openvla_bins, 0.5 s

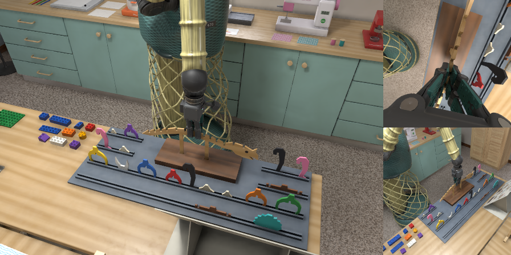R 12 19 1162, 1 75 66, -32 63 -71, 6. Base. Camera 935, -1 -75 -66

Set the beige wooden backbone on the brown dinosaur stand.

128 133 132 128 128 128 0 128 128 128
